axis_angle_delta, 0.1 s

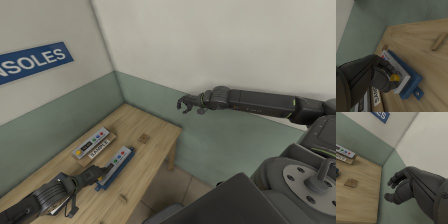R 467 -272 1077, 22 23 -95, 92 26 28, 20, tips 12 23 104, 20 56 106, 5 56 105, -9 34 56, -18 33 50. L 407 196 866, 25 8 -97, -42 91 -3, 16, tips 12 -24 104, 19 -52 104, 5 -54 105, -9 -36 47, -19 -35 43. Base. Head -25 45. Camera 124 -35 1472, 64 -30 -71, -42 -91 0

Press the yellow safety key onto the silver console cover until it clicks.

right position: 0.1 0.0 0.0; rotation: -0.65 0.75 -0.14 0.1; gripper: 2.0; thumb: 0.0 0.0 0.0; index: 0.0 0.0 0.0; middle: 0.0 0.0 0.0; ring: 0.0 0.0 0.0; little: 0.0 0.0 -0.1
left position: 0.0 0.0 -0.1; rotation: 0.74 0.66 -0.11 0.4; gripper: 0.1; thumb: 0.1 -0.7 -0.2; index: 0.0 0.3 -0.1; middle: 0.0 0.4 -0.1; ring: 0.0 0.0 0.0; little: 0.1 0.0 -0.1
base: 0.0 0.0 0.0
head: 0.1 0.0
